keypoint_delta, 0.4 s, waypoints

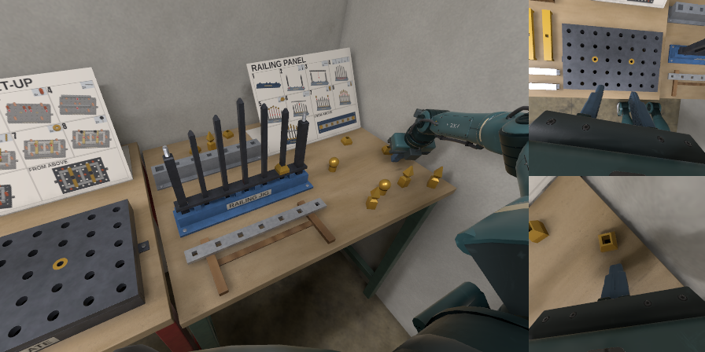R 433 491 651, 3 89 46, 100 0 -6, 0. L -404 195 114, -10 94 32, 96 0 29, 45. Base. Head -27 41. Camera 508, 0 66 75, 100 0 0

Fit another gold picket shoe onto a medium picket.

R497496500464495514543494508 L500501501
